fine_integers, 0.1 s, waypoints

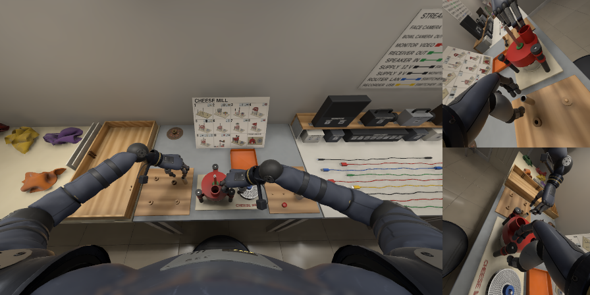R 349 -49 1000, 1 1 -100, 20 98 1, 37, tips 15 21 124, 23 73 125, 6 73 125, -10 40 66, -22 39 59. L 442 202 962, 0 0 -100, -18 98 0, 29, tips 15 -24 124, 24 -69 125, 7 -69 125, -10 -40 66, -21 -39 60. Base. Head 0 54. Camera 123 0 1626, 58 0 -81, 0 -100 0
34922,-4862,99954,3079,31220,152,3740,1508,2081,12418,2343,7321,12546,630,7322,12527,-1029,4019,6564,-2176,3942,5933,44178,20154,96250,-2888,31249,-7,2939,1495,-2440,12419,2380,-6873,12518,660,-6885,12489,-985,-4023,6607,-2113,-3935,5976,0,0,0,-2,9478

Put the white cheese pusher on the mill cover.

35250,-9288,102671,3070,31278,107,4798,1511,1495,12415,2340,7834,12540,627,7874,12524,-1041,4039,6517,-2152,3945,5941,44183,20172,96246,-2888,31248,-5,2953,1505,-2415,12422,2385,-6892,12522,664,-6903,12495,-991,-4028,6677,-2058,-3942,5927,-18,-20,8,-52,9474
